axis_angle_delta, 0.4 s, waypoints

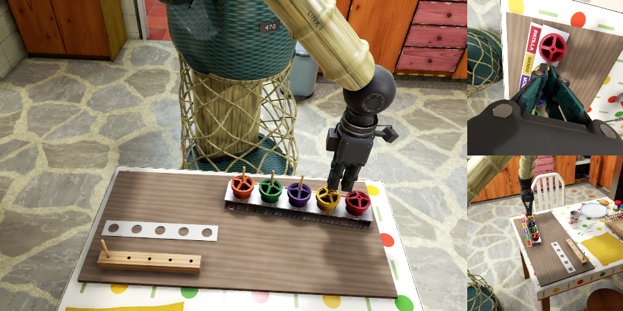R 666 -31 818, 0 0 -100, 87 -50 0, 4. Camera 1096 -445 1401, -68 26 -68, 35 94 2

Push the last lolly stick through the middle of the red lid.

position: 0.0 0.1 -0.1; rotation: 0.07 -0.01 1.00 0.4; gripper: 1.7
